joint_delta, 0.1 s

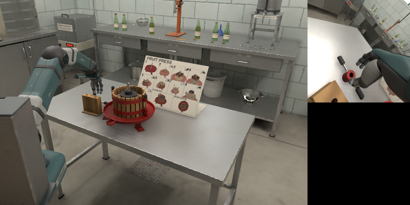R joints 8 51 68 24 0, 783 -85 77, 0 0 -100, 99 -14 0, 47, tips 15 16 124, 21 78 125, 4 78 125. Torso joints 518. Base. Camera -631 -428 716, 90 0 -44, 0 -100 1

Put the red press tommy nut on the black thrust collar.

R500506503488494501t500499500i500501500m500501500 B500500500
